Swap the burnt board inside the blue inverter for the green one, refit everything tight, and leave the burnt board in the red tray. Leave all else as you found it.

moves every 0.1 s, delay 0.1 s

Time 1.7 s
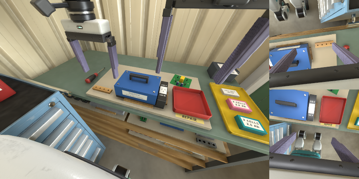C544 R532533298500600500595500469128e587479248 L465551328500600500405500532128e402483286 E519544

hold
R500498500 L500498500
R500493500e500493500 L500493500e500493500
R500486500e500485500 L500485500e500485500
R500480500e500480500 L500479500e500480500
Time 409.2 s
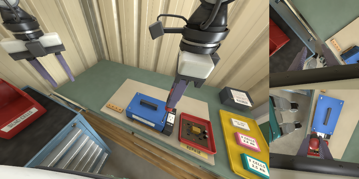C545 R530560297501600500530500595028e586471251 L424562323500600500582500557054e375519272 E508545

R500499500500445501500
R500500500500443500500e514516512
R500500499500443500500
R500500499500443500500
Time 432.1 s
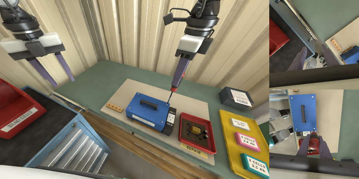C545 R542559321501600500554500584028e587480263 L424562323500600500582500557054e375519272 E508545

R500500499500445500500
R500500500500444500500
R500500499500443500500
R500500499500443500500e509512505
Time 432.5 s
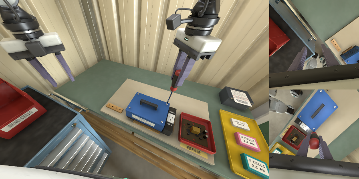C545 R542559321500600500474500596028e592485266 L424562323500600500582500557054e375519273 E508545

R500500499500443500500
R500499500500443500500
R501500500500443500500
R501500500500443500500e506511505
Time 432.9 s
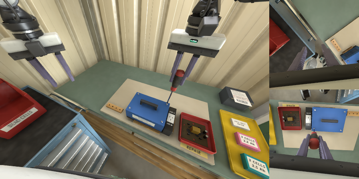C545 R542559321500600501409500541028e596491269 L424562323500600500582500557054e375519273 E508545

R501500500500443500500
R500500500500443500500
R500500500499443500500
R501500500499443500500e503510505
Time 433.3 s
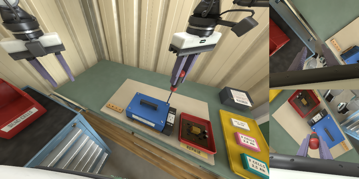C545 R543559321500600500415500447028e599498272 L424562323500600500582500557054e375519273 E508545

R501500500500442500500
R500500501500442500500
R500500501500443500500
R500500501500443500500e501508503
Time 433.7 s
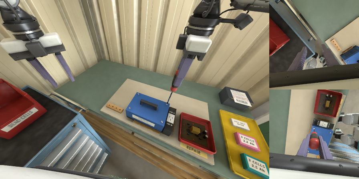C545 R543559321500600500477500403028e600502273 L424562323500600500582500557054e374519273 E508545

R500500500500443500500
R500500500499443500500
R500500500499443500500
R499501501500447500500e499506504
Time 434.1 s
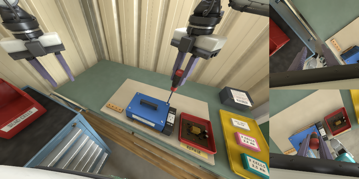C545 R543559321500600499560500420028e601506275 L424562323500600500582500557054e375519273 E508545

R500505500500467500500
R500509500500492500500
R500506500500523500500
R500504499499547500500
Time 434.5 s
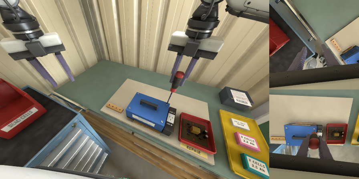C545 R543561322500600500583500444028e601509276 L424562323500600500582500557054e375519273 E508545

R500504499499557500500
R500504499500559500500e500490495
R500504499500559500500e500489494
R500504499499559500500e500491495
